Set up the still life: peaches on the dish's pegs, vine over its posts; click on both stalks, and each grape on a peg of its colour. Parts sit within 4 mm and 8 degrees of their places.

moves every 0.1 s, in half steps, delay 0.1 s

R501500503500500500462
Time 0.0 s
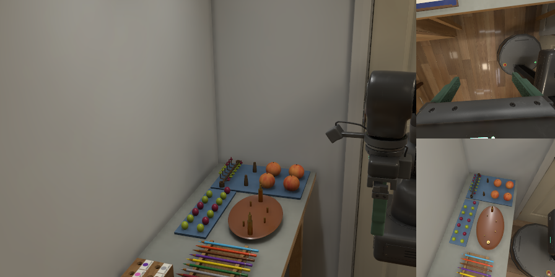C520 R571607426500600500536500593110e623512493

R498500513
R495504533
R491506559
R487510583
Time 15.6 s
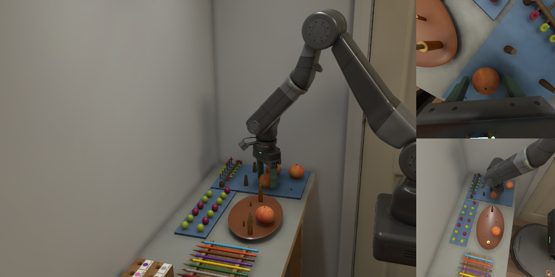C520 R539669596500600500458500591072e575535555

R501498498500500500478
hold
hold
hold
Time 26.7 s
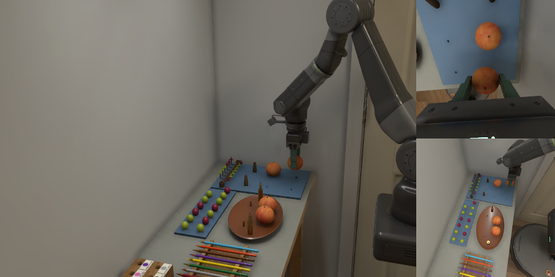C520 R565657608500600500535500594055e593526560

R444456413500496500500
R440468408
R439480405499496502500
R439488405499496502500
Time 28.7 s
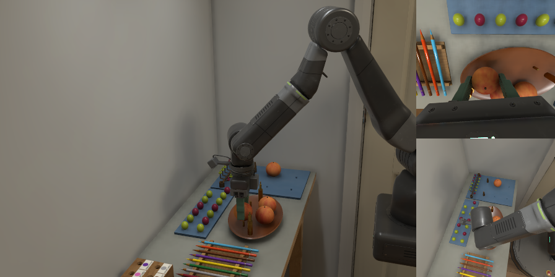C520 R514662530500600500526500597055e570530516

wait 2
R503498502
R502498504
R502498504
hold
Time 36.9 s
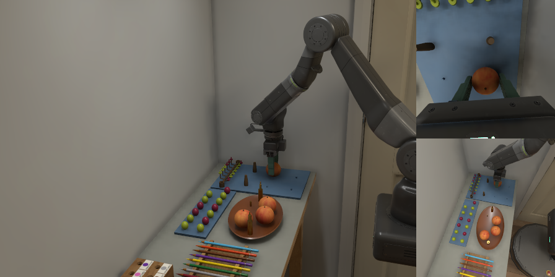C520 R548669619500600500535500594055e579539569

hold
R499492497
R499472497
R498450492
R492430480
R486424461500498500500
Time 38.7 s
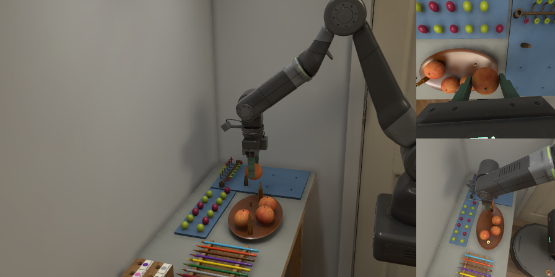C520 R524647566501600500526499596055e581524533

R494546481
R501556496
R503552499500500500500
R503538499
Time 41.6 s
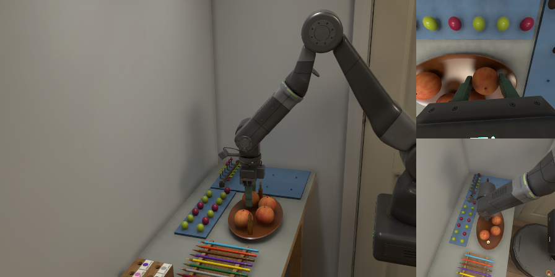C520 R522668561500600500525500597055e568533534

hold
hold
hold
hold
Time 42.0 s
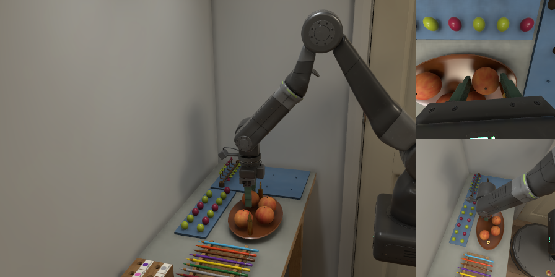C520 R522668561500600500525500597062e568534534

R503492499
R503474499
R503452499
R501432498
R500430500
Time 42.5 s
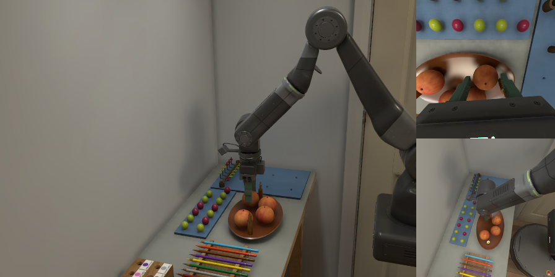C520 R522663561500600500525500597062e571531533

R500446507
R498466520
R495480543
R492488568500502500500
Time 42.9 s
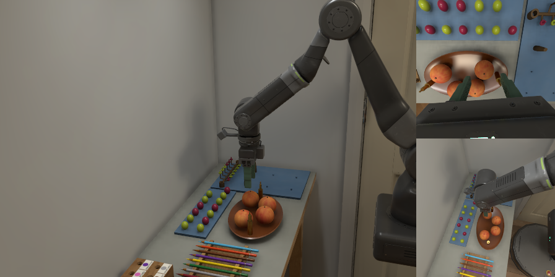C520 R522651563500600500525500597062e578526532

R489494590500504500500
R486498602500506500507
R485498606500506500500
R488500606500506500500
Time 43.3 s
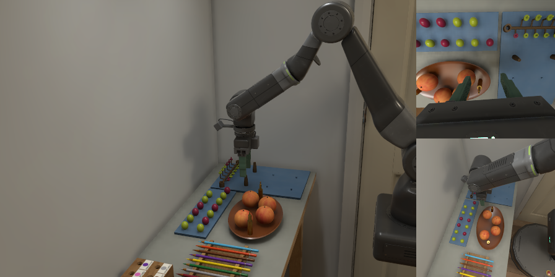C520 R519650581500600500528500596062e575529541

R488502606502506501500
R486508605502506501500
R486516602
R487526596500504500500
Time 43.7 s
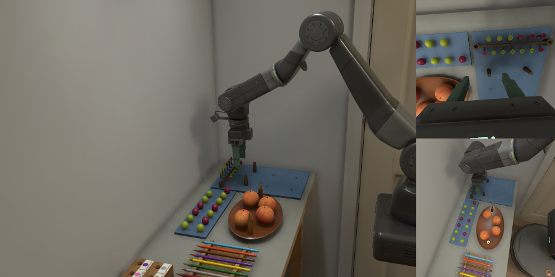C520 R516651603500600500532500595069e571537554

R488540581
R492548560502502501500
R497546532
R499534512
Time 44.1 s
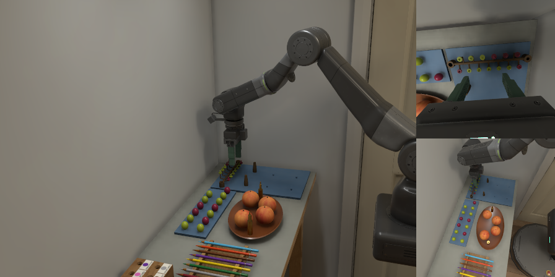C520 R513659621500600499534501594069e566549565

R500518500
hold
hold
hold
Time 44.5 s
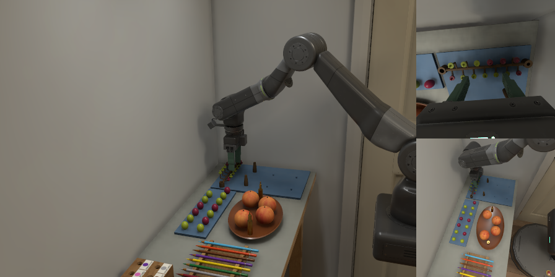C520 R513664623500600500534500594069e564552567

hold
hold
hold
R501498496
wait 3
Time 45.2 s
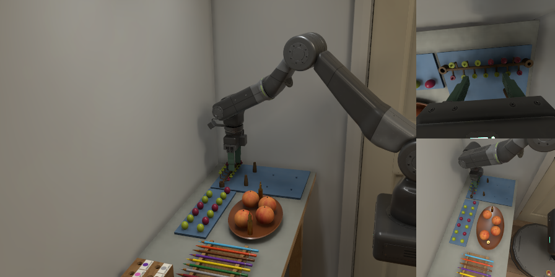C520 R513664622500600500534500594069e564551567

R501508498
R502520497
R502528497
R501524498
R501512498
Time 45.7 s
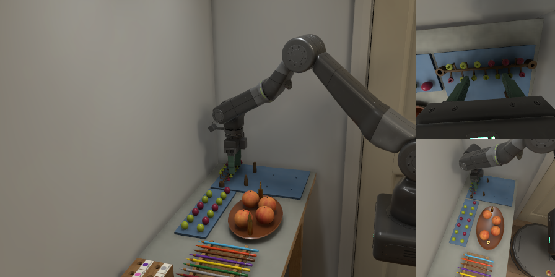C520 R513668622500600500534500594069e563553568

R503502499
hold
R501498498501502498490
hold
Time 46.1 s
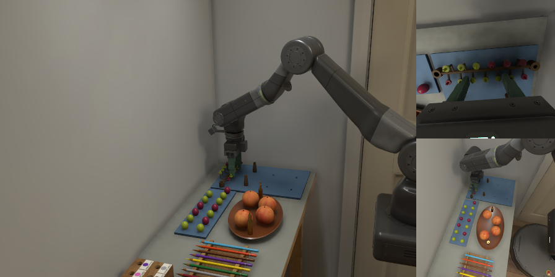C520 R513670622500600500534500594069e563554568

R501498498500500500500
R501498498
hold
hold
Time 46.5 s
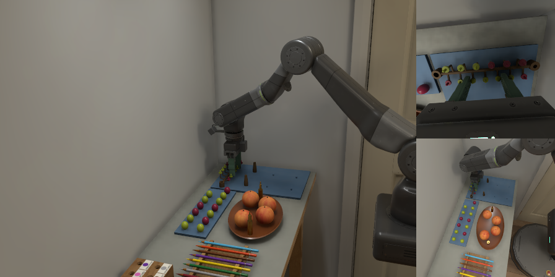C520 R513670622500600500535500594063e563554568

R501496498
R501478498
R501458496
R504436483
R508426464500498500500
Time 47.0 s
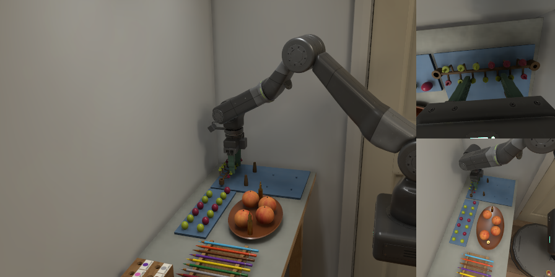C520 R513665622500600500535500594063e564552567

R513428439
R518442418500496500500
R520458404
R521472398500496500500
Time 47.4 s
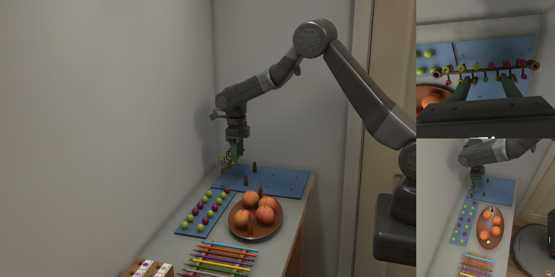C520 R515651611500600500533500594063e570540558

R521482395498496499500
R521488395498494499500
R524494395
R524496395500496500500
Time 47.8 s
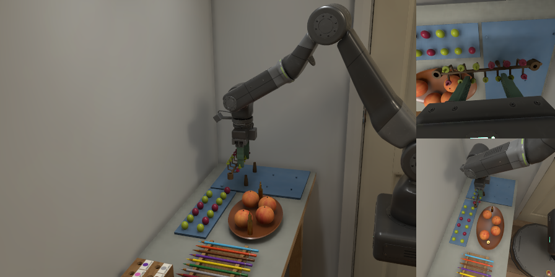C520 R520647589500600500530500595063e576530545

R522498394500496500500
R521498395500496500500
R523500397500496500500
R523500397497496501500
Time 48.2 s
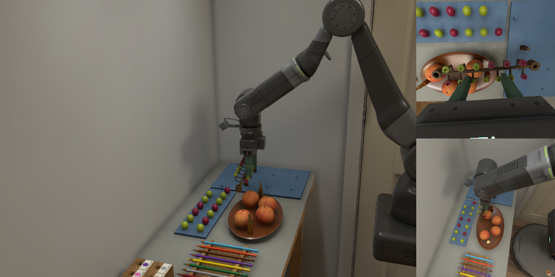C520 R524647566500600501527499596063e582524533

R520502407
R517504422
R512508447
R508510471
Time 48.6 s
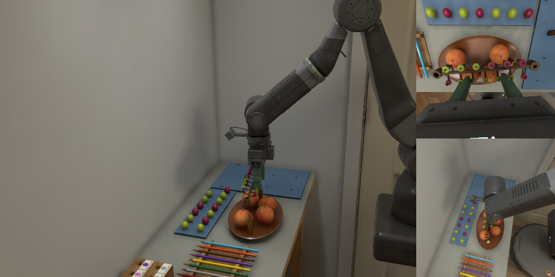C520 R528648547500600500526500597063e586520524

R505506489500500500500
hold
hold
hold
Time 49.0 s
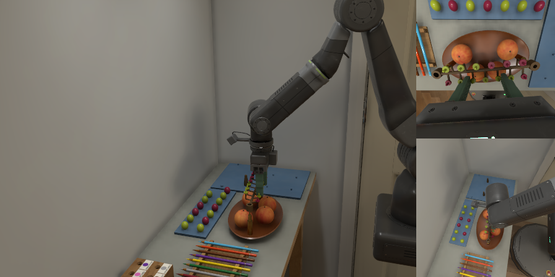C520 R529649543500600500526500597063e586520522

hold
hold
R502500501
hold
R502500501
R502498501
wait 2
R502504501
R502508501499500497500
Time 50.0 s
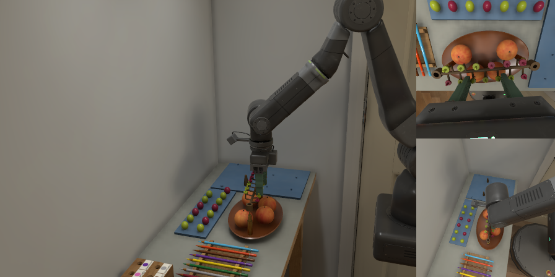C520 R529649543500600500526500597063e586520522

R503510499
R503510499
R503510499
R503510499
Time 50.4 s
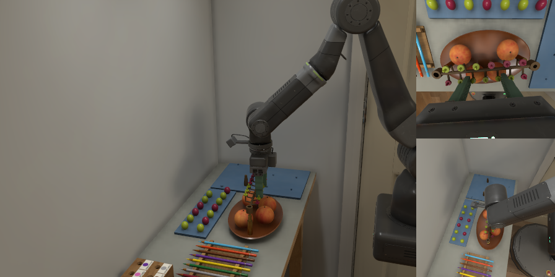C520 R529651543502600500526500597063e584521522

R503510499
R503510499
R502510501
R502510501
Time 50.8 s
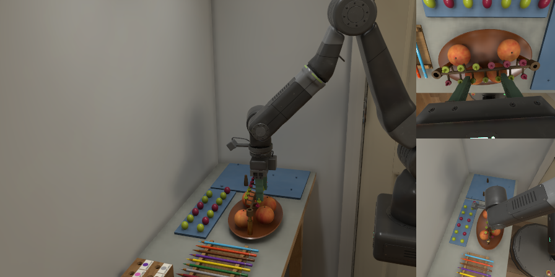C520 R529654543502600500526500597063e582522522

R502510501500500500500
R502510501
R502510501
R502508501
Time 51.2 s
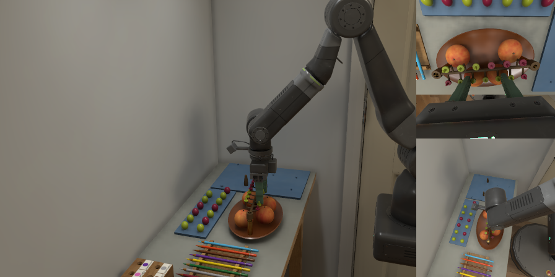C520 R529656543502600500526500597063e580524523

R502506501
hold
hold
R502500501500500500510
